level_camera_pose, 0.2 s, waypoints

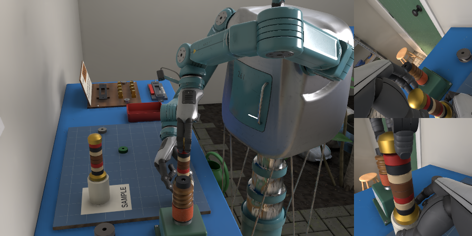R 21 618 892, 49 70 -52, -73 0 -69, 34, tips 15 13 124, 15 79 125, 7 45 63. L 26 486 889, 0 100 0, 3 0 100, 43, tips 15 -18 124, 23 -76 125, 6 -76 125. Base. Camera 696, 1 42 91, 100 -1 0
R505654473549570448427500431034t500500500i500500500m500500500 L506621472500600500503500600043t500500500i500500500m500500500 B500500500

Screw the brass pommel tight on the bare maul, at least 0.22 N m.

R505656473549571449427500431019t499533492i504468492 L506622472500600500503500600043
